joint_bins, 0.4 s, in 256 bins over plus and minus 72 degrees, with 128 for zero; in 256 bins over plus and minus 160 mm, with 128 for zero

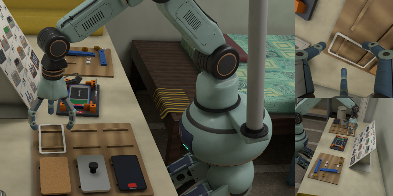R joints -16 28 84 -4 57 -71, 521 145 57, 0 -1 -100, 2 100 -1, 97, tips 0 -56 146, 50 28 146, -49 28 147. Torso joints 152. Base. Camera 607 1414 837, -25 -85 -47, -97 23 11

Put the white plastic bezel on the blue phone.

128 131 129 128 124 128 174 128 128 128 128 128 128 128 128 128 128 128 128 128
